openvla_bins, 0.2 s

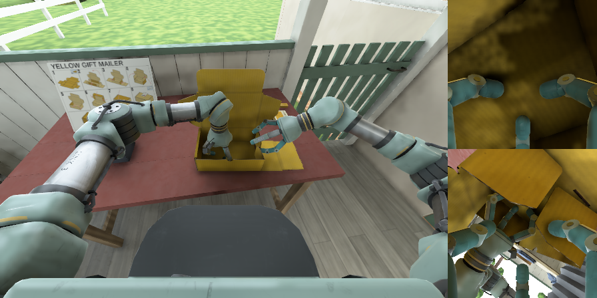R 127 -31 571, -82 34 46, 8 86 -50, 71, tips 0 -44 146, 37 22 147, -38 22 146. L -13 23 657, 2 65 76, -100 2 1, 47, tips 0 30 132, 28 -16 132, -28 -16 133. Base. Head 0 49. Camera 513, 0 -66 -75

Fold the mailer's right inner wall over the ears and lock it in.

147 129 128 126 138 123 128 128 128 128 128 128 128 128 128 128 128 128 128 128 128 128 88 128 128 128 128 128 128 128 128 128 128 128 128 128 128
